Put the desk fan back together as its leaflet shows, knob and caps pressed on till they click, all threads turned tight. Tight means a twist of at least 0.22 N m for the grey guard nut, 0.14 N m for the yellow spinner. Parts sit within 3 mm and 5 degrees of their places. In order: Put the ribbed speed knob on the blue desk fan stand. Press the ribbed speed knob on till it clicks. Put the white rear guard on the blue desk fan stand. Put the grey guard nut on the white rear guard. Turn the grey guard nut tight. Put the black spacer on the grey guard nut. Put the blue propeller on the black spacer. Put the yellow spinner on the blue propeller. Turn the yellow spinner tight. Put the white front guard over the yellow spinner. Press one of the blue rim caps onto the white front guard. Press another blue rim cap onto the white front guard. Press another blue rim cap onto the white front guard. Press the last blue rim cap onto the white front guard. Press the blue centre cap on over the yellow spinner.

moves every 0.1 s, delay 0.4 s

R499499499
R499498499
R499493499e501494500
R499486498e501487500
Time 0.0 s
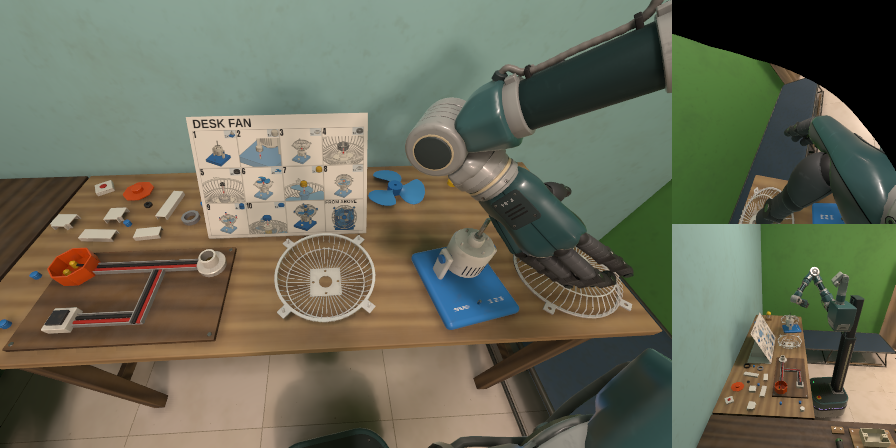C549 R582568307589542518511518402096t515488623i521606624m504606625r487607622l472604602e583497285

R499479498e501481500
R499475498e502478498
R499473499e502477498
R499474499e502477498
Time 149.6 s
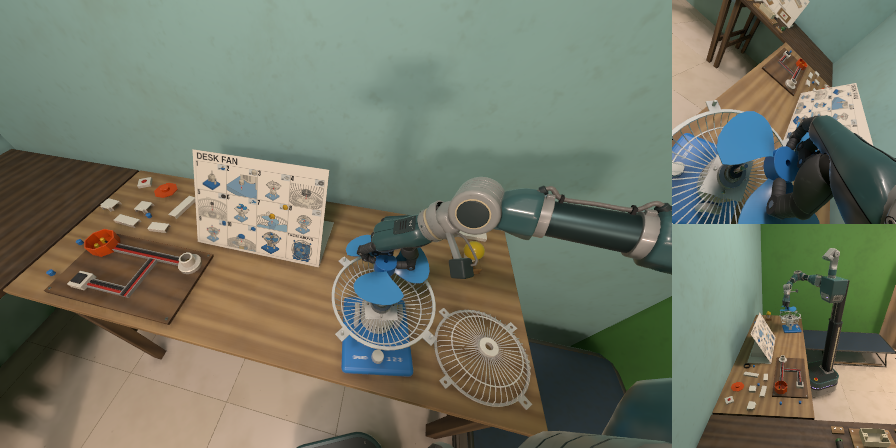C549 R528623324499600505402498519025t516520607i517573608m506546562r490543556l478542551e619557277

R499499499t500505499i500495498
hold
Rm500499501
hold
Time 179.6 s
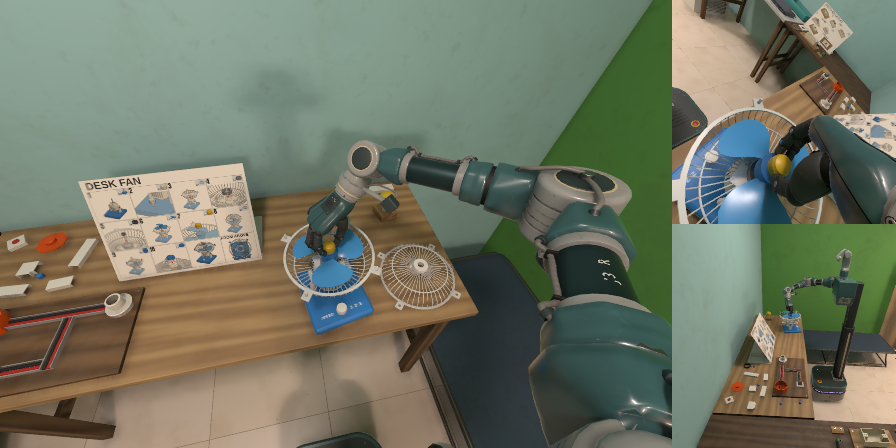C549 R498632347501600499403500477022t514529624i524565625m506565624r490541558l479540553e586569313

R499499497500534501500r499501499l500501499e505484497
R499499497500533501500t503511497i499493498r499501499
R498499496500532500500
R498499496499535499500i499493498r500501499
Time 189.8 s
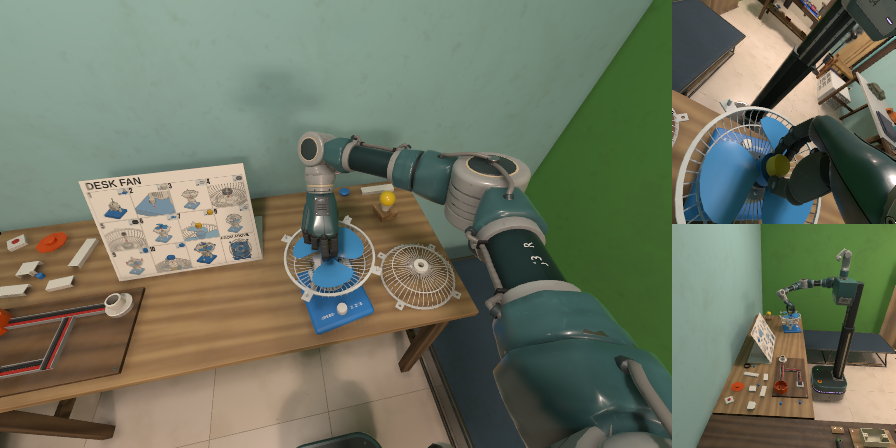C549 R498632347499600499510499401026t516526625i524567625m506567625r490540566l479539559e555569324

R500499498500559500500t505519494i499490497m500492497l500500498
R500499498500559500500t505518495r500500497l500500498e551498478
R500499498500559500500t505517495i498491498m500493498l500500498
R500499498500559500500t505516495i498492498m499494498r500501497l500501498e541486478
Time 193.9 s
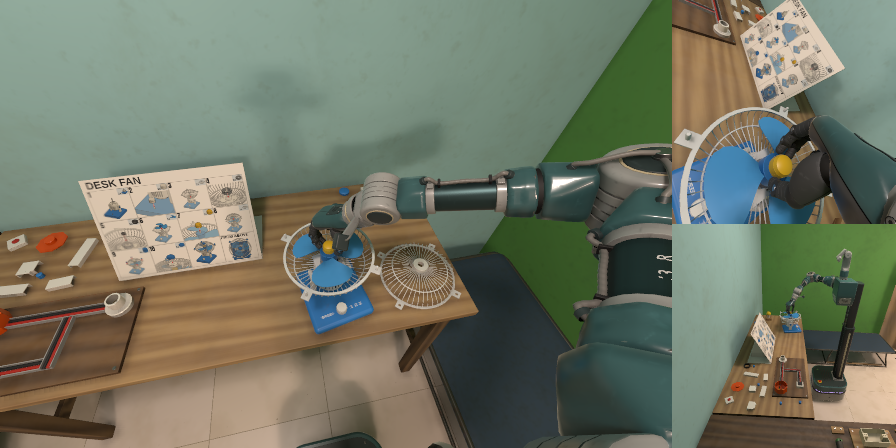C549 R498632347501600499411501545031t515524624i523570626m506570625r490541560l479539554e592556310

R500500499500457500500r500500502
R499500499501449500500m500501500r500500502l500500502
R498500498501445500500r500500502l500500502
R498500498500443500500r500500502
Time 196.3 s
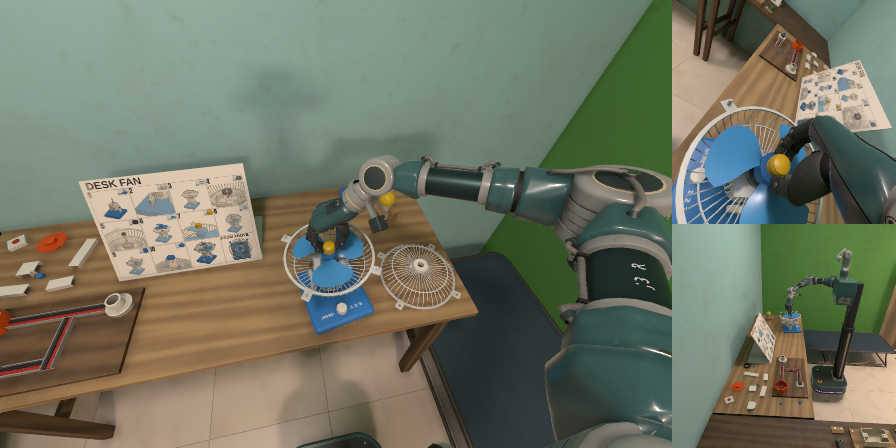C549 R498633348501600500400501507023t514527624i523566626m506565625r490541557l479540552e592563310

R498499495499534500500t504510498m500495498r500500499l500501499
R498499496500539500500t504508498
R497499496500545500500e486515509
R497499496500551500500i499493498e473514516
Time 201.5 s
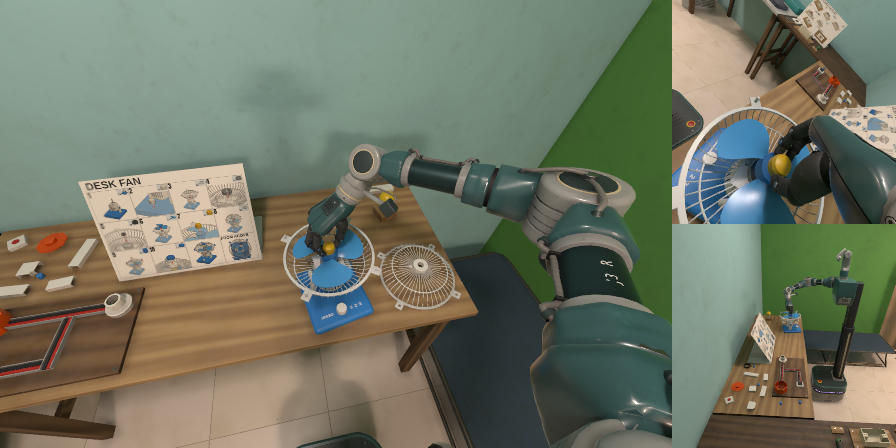C549 R498632347501600499404501474022t514528624i524565625m506565625r490540559l479540553e586568313

R498499497500532500500t503508498
R498499497500531500500t503509498r499501499
R498499497500532500500r499501499
R498500497500536499500t504508498r500502499
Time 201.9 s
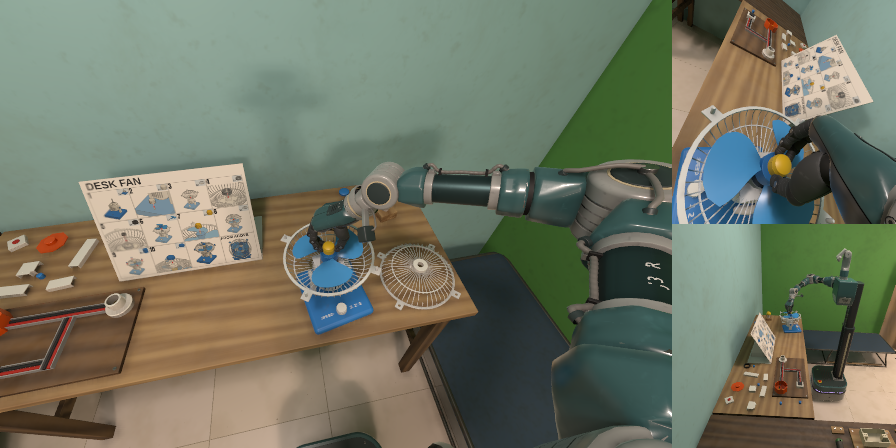C549 R498633348500600499407500536023t514528624i523566626m506565624r490541557l478542551e593560309

R498500497500541499500m500497499e489512507
R498499497500547499500t504507499
R498499498500552499500
R498500498500556499500e460516521
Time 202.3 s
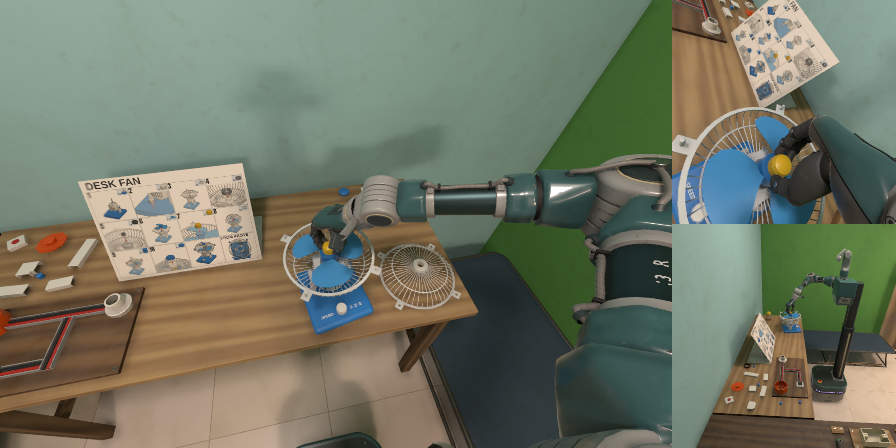C549 R498633348500600499428501570023t514528624i523566626m506566625r490542556l478542551e593561309

R497500499500558498500
R497500499501554498500e453513520
R498500498501534498500t503506498i499495498
Rm501498499
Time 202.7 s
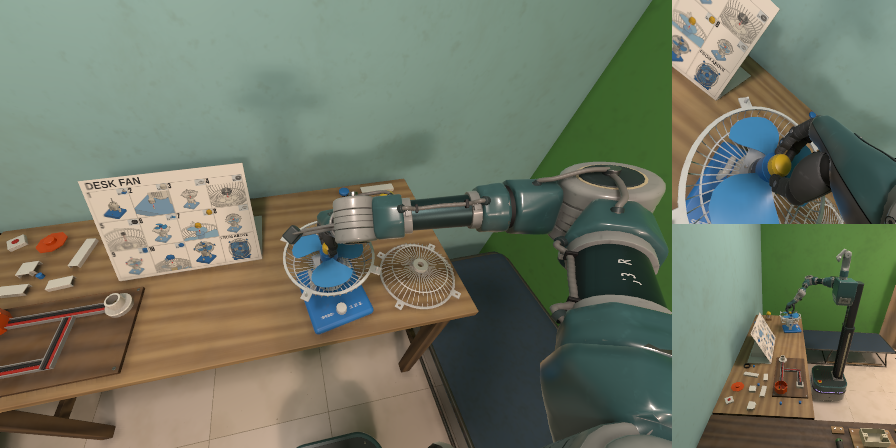C549 R498632348499600499491501600023t515528624i524566626m506566625r490543556l478542551e583567315

R499499499500502499500t503505499r499500501
Rt503509498i499494498m500496498
Rt502513497i499492498m500494498
Rt501506498i500496499m500497499
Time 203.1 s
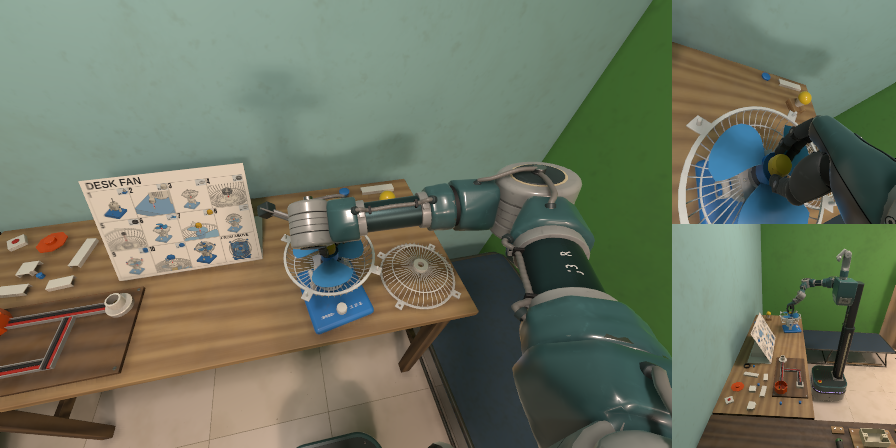C549 R498632347499600500540500591023t515528624i523566625m506566624r490543556l478542551e571571320

R498499499500498500500t500499500i500501500m500501500r501500499
R498499499500496500500t500498500
R498499499500494500500t500498500i500502500m500502500
R499499499501481500500t500498500i500502500m500502500
R499499499501461500500m500502500
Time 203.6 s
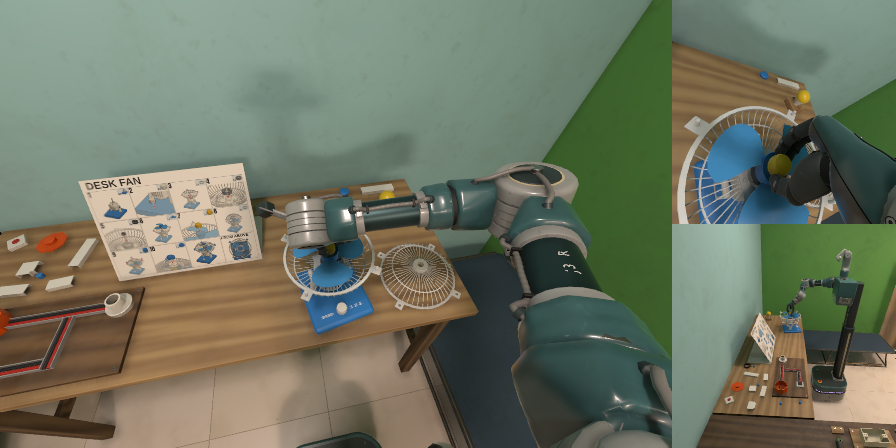C549 R498632348500600500540500591023t515528624i524566625m506565624r490543557l478542551e570571320

R501499498501446500500e546484480
R501499497501442501500t500499500r500500501
R500499498501445501500t500499500i500501500r500497503l500499501
R499500498500449501500t500499500m500501501r500498506l500498505e526478485
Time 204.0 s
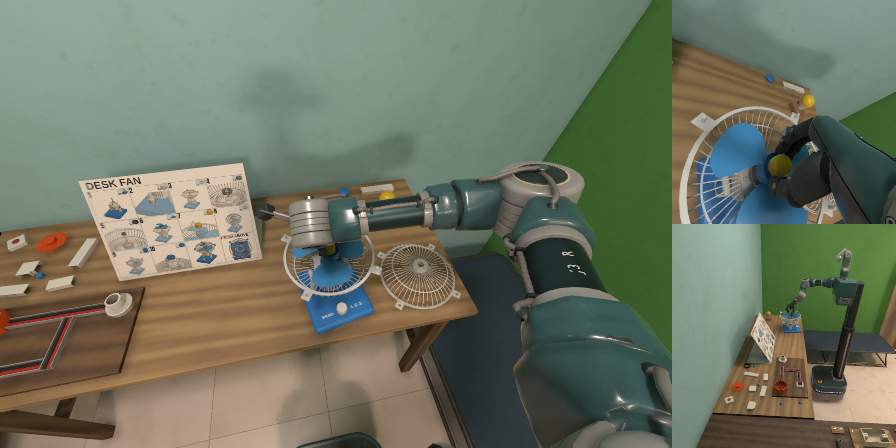C549 R498632348500600500513500599029t515525624i524569625m506569624r491543556l478542551e577569318

R499500499500454501500
R499498500500461501500
R500498500501466501500r499500502l501500502
R500499501501469501500t500499500r499500502l501499502
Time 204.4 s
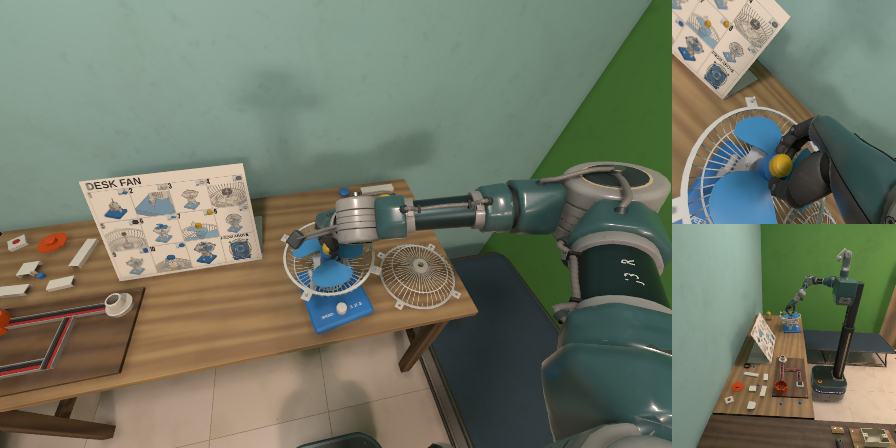C549 R498633347501600500447500585031t515524624i524570625m506569624r491541558l478541552e590562311

R500500501501470501500l501499502
R499500500501468500500r500500502l500500502e498519501
R499500499500466500500e497533501
R499500498500463500500t500501500i500498500m500498500r500499502l500500502e490538504
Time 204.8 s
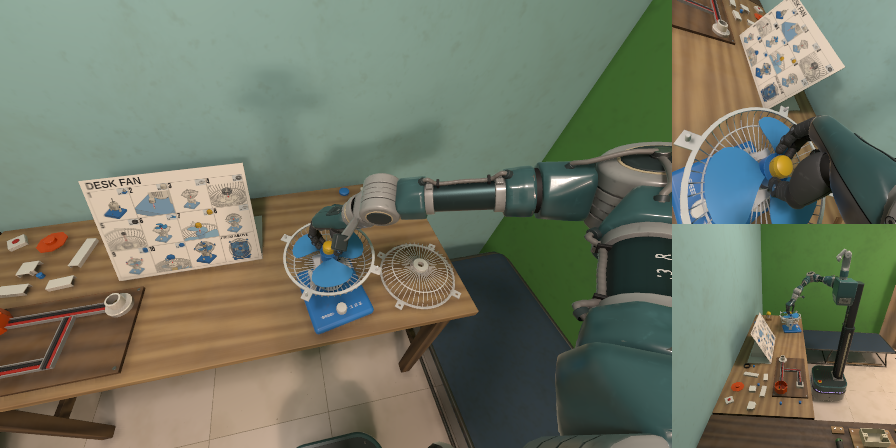C549 R498632347501600500409501541032t515524624i524570625m506570625r490541563l479539557e592555310

R499500499500456500500t500504500i500496500m500495500
R498500499501450500500i500496500
R498499499500463500500t500504500i500496500
R498499498500485500500i500498500m500498499
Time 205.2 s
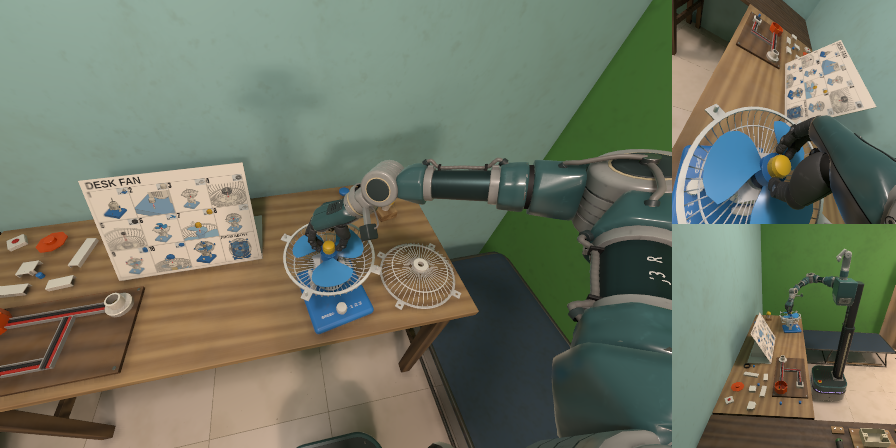C549 R498632348500600500400500502032t515523624i524570625m506570625r490541565l479539559e590565311

R500500498501517500500t501514496i499494498m500494497r500501498l500500498
R501500498501541500500t502523493i499490497m500490496r500500497l501500497e528491485
R501499498500547500500t502521493m500492497r500500497e528483485
R499499498499542500500t504519494i499490497m500490496r500500497l501501497
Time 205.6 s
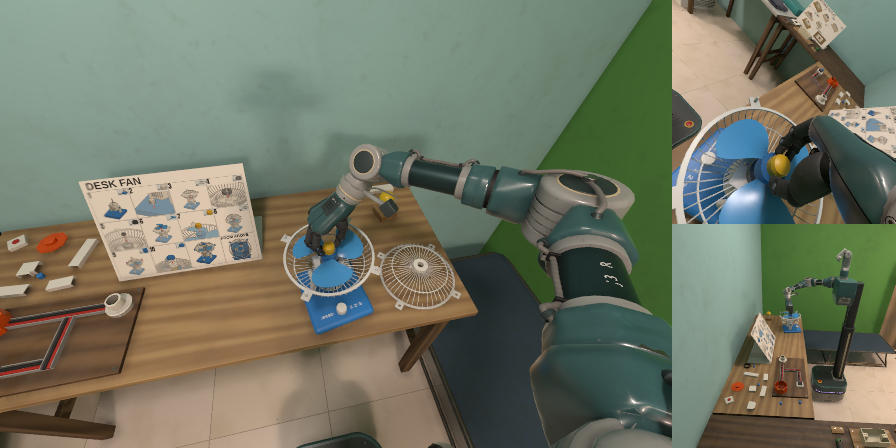C549 R498633347500600499414499449026t515526624i524566625m506566625r490540566l479539560e582571315

R499499497499537501500t505517495m500490496r500500497
R499499497500535501500t505516496i498491498m500491497r500500497l501500498e510484494
R499499496500534500500t504515496i498492498r500500497l500500498
R498499496500533499500t504514497m499492498l500500498e501490500
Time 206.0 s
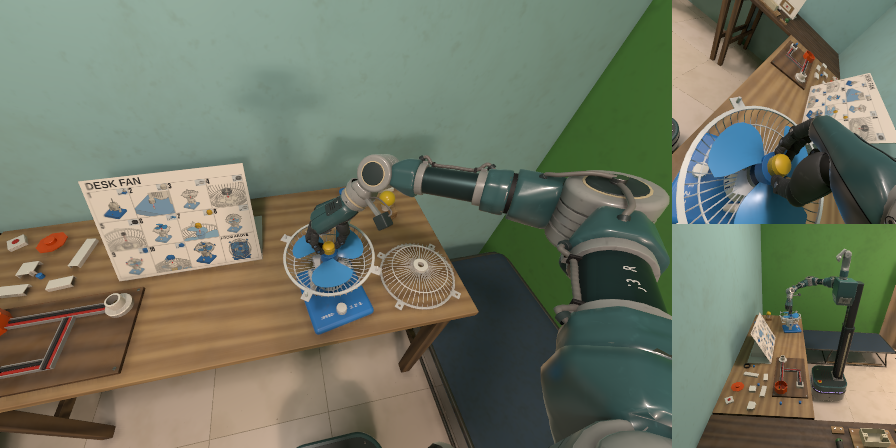C549 R498633348500600500400500496022t513529623i524566625m506565625r490540563l479539557e591565310

R498499496499532500500t504511497i499493498m499494498r500501497l500500498
R498499496499536500500t504510497i499494498l500501498
R498499496500542500500t504509498m500495498
R498499497500547499500r500501499l500501499
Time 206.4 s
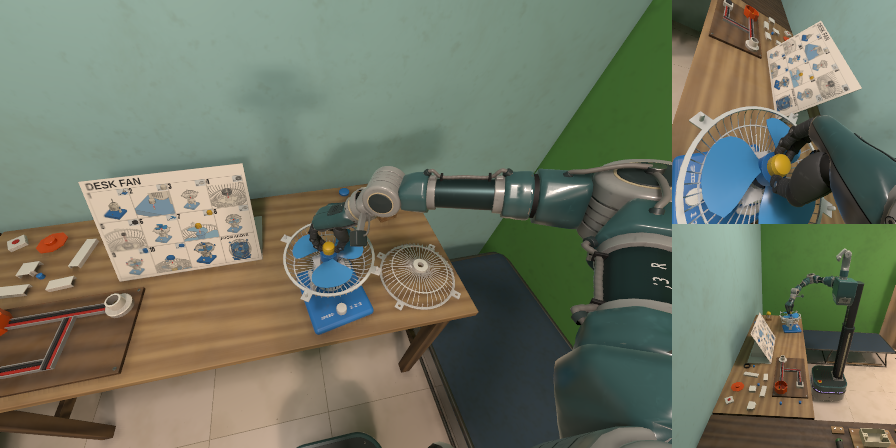C549 R498633348500600500410500544022t514528624i524566625m506565625r490540560l479540554e593561309

R497499497500552499500t504510497i499493498m500493497l500501499e471513518
R497500498500557499500t504512497i499492498m500492497r500501499
R497499498500560499500r499501499
R497499498500556499500t504514497i499491498r499501499e454517519
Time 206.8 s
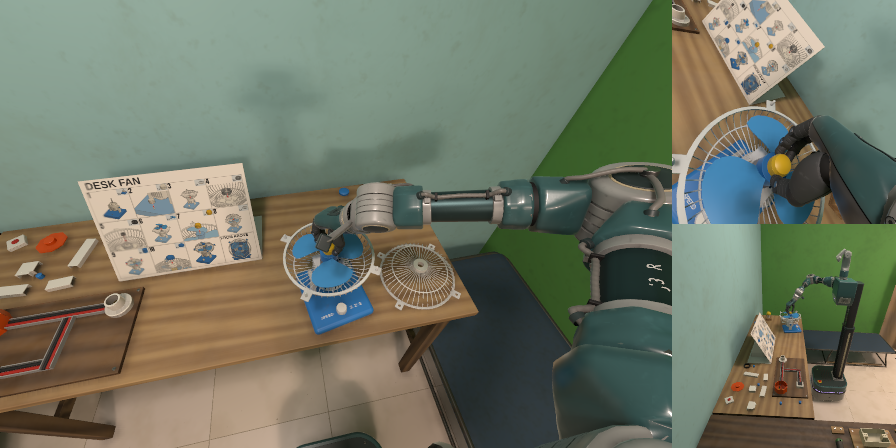C549 R498633347500600500445500583023t514528624i524566625m506565625r490541557l478541552e590566310

R497499498500535499500t503515496
R497499499500514499500
R498499499t504513497i499492498r500501500
Rt504512497i499493498m500493498
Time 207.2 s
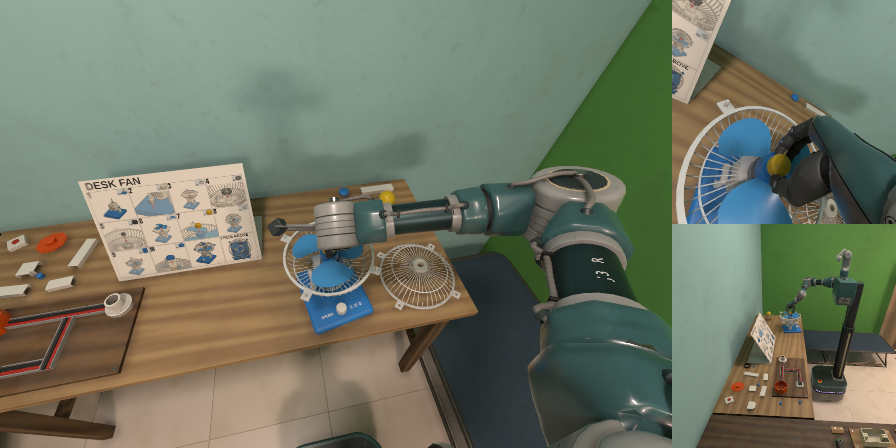C549 R498632348499600500520501598023t515528624i524566625m506564624r490542556l478542551e574572319

Rt504510497m500494498
R497499499500499500500t501505499i499497499m500497499
R497499499500498500500t499500500i500501500m500501500r500499500
R497499498501496500500t500499500
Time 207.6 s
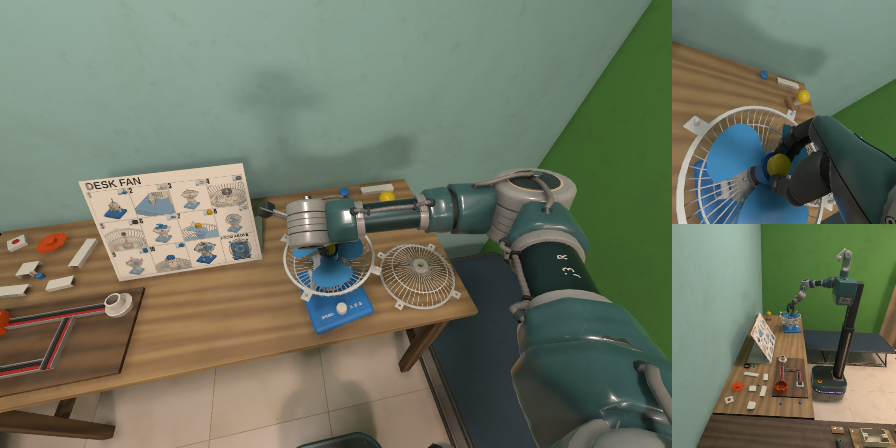C549 R498632348500600500541500591023t515528624i524566625m506564625r490543556l478542551e570573320

R498499498501494500500t500499500i500502500m500502500
R498499499500482500500t501498500i500502500m500502500
R499499499500464500500t500497500i500502500m500502500e531487489
R500499498500451501500
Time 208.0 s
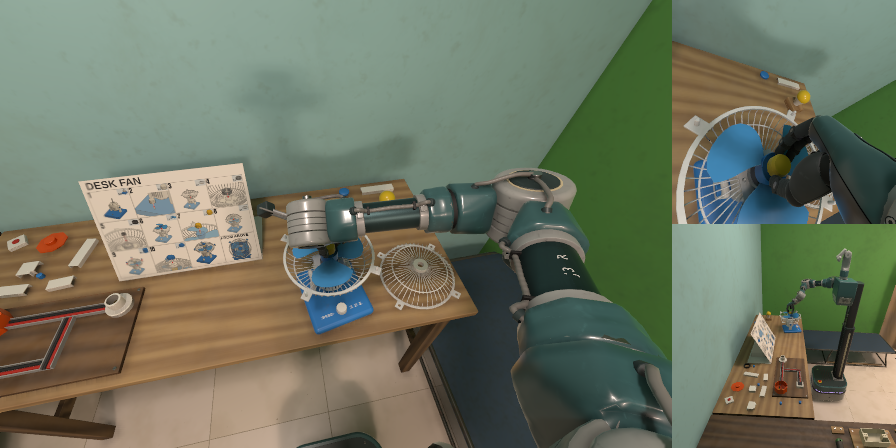C549 R498632348500600499539501592025t514526624i524567625m505566625r490542556l478542551e571573320

R501499498501447501500m500501499
R500499498501446501500e538484479
R499500498501446501500m500501500r500499502l500499501
R498499499501451501500r500498502e517476490
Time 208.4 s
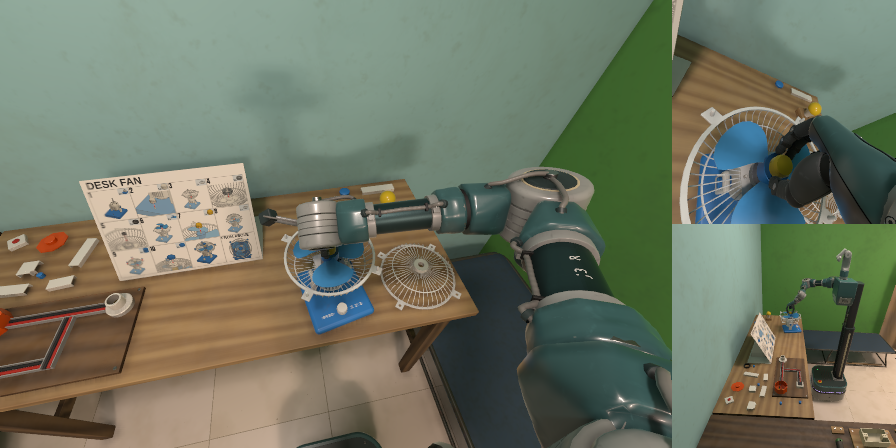C549 R498632347500600499497501600031t514524624i524570625m505569625r490542556l478542551e581569316

R499499500501459501500r500499502l500500501
R499498500501465501500r500500502l501500501
R500499500500468501500t501500500m501500500r500499503l501498503
R500500501500469501500r500501504l501498505
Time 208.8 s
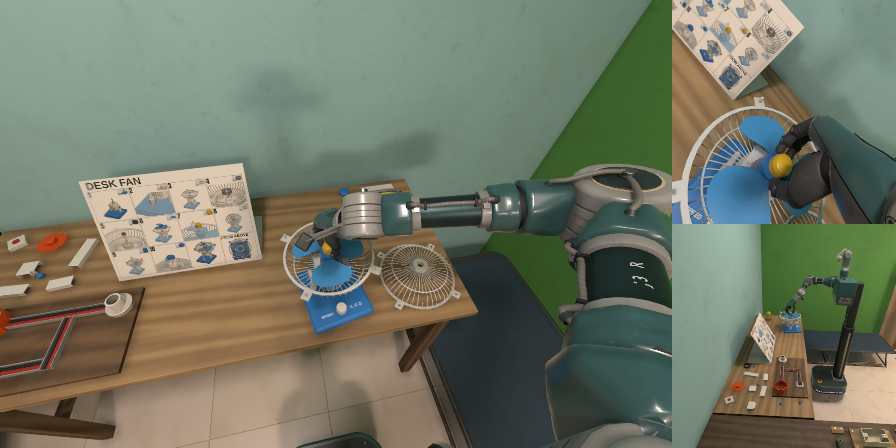C549 R498633347501600500436501577032t514523624i524570625m505570625r490541557l478541552e592562310

R499500501501468500500r500500504e497514502
R499500499501466500500r500500504l500500503e495530502
R499500498500461500500m500501500r500499503e490536504
R500500499500455500500t500502500i500498500m500499500r500500502l500500502
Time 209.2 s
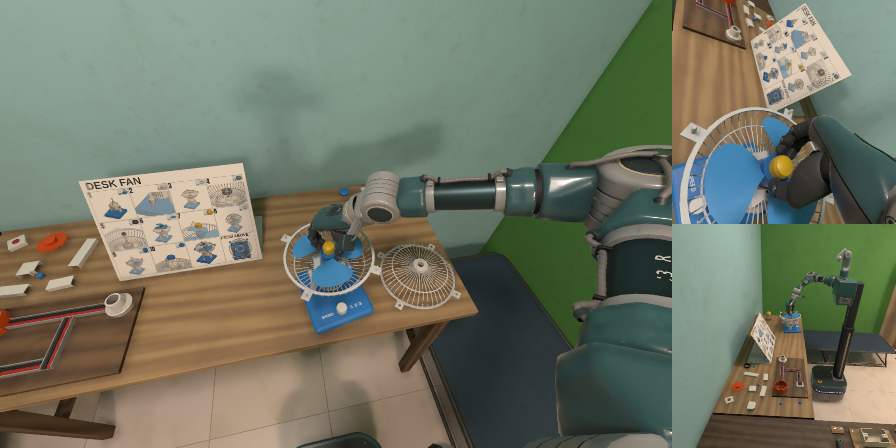C549 R498633348500600500405501533032t515523624i524570625m506570625r490540561l479539555e592557310

R498500499500450500500t500505500i500495500m500496500
R498499499501450500500i500495500r500500501
R498499498500465500500t500504500i500495500m500496500
R499499499500487500500t500505499i500497499m500499500
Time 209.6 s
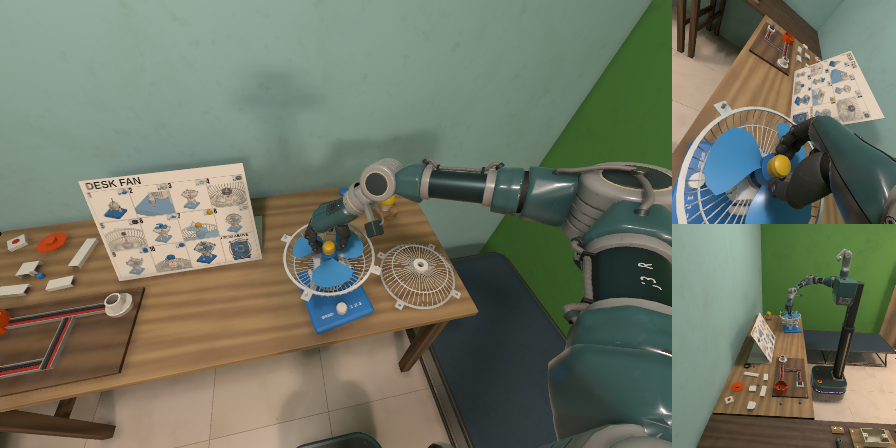C549 R498633348500600500402500479032t515524624i524570625m506570625r490540565l478539558e587568312

R500500499500517499500t501520494i499491497m500493497r500500498l501501498e511497495
R501500498501540499500t501526491i498488496m499491496r500500497
R500499498500548500500t501519494i498491497m499494497r500500497l501501497e534489482
R499499498500546501500t503519494i498490497m500492497r500500497e528482485
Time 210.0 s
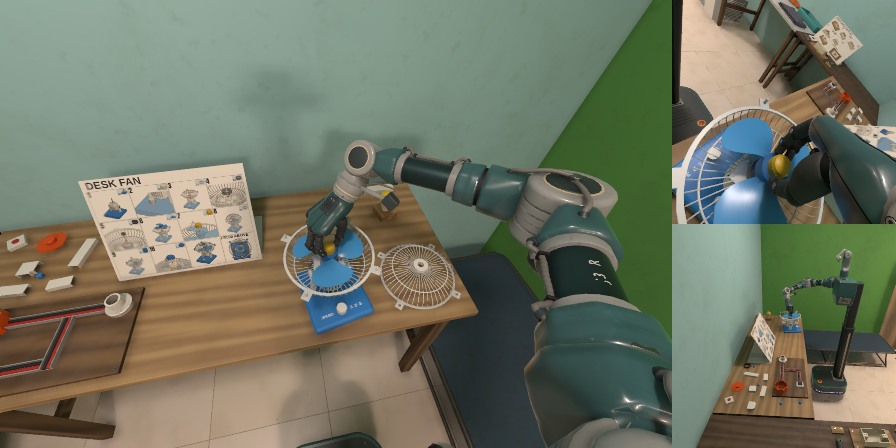C549 R498632347499600499423499436025t516526625i524566626m506566625r490540566l478539559e578571317

R499499498500543500500t506522493i498488497m500490497r500500497l500500498
R499498498500539500500t506524492i498487496m500489496r500500497l500500498
R499499497500536500500t506525491r500500497l500500498
R498499497500533500500t505523492m500490496r500501497l500501498e508501494
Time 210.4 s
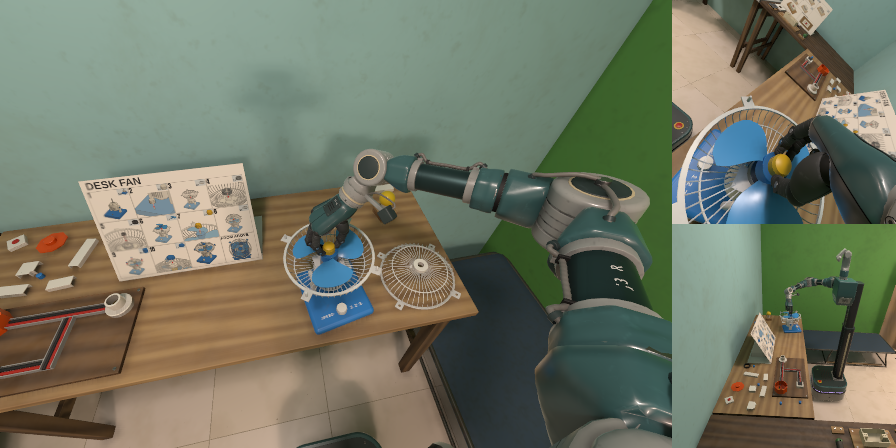C549 R498633348500600499401500489022t513529624i524565625m506565624r490540563l479540556e589567311

R498498497500522500500t505522492i498488496m500491496r500501497l500501498
R498498497500510500500t506521494i498489497m500492497l500501498
Rt507519494r500501498l500501498
Ri498490497
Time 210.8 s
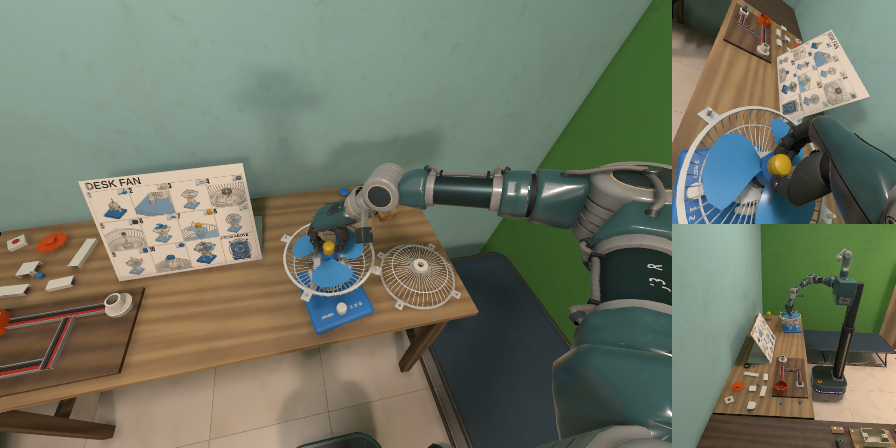C549 R498633348500600500406500535022t514529624i524565625m506565624r490540560l479540554e594563308

R498498498501500500500t507518495i498491497m500492497r499501499
Rt507517495r499502499
Rm500493497
R498499498500506500500t508517495
